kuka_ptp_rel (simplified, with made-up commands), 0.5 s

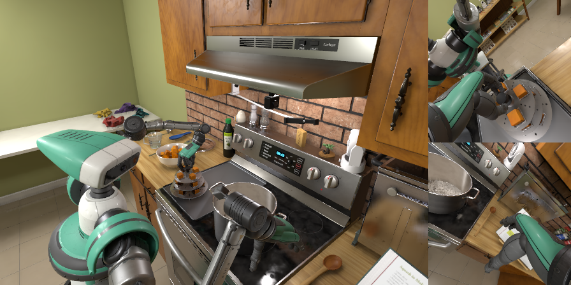R joints -49 80 109 105 95 -105 6, 329 -497 284, 0 0 -100, 100 0 0, 96, tips 15 -12 123, 21 106 124, 4 106 125, -13 107 122, -28 104 102. L joints 134 24 -132 69 146 -115 -152, 477 201 146, 0 0 -100, 100 -7 0, 26, tips 15 -25 124, 24 -66 125, 6 -66 125, -10 -43 56, -22 -41 51. Torso joints 231. Base. Camera -18 -777 784, 51 75 -42, 82 -57 -3

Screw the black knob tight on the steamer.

R: PTP_REL {A1 -0.03, A2 -0.17, A3 -0.04, A4 -0.04, A5 0.03, A6 0.08, A7 -0.18}
L: PTP_REL {A1 -6.06, A2 19.00, A3 15.59, A4 8.00, A5 1.45, A6 16.84, A7 51.52}
L: GRIP(41.6)
L: SET_thumb({thumb_x -0.5, thumb_y 7.7, thumb_z 0.1})
L: SET_index({index_x -0.1, index_y -8.5, index_z 0.1})
L: SET_middle({middle_x 0.0, middle_y -9.5, middle_z 0.1})
L: SET_ring({ring_x 0.2, ring_y 0.8, ring_z 3.5})
L: SET_little({little_x -0.7, little_y -0.1, little_z 2.4})
